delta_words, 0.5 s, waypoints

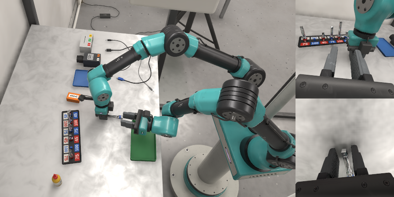R -68 1074 661, 7 100 0, 7 -1 100, 28. L 29 969 579, -98 9 19, 19 2 98, 30. Camera 1092, 11 81 58, 99 -13 0

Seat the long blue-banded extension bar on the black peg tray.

R down 3 tipaway 0 close 28 L right 0
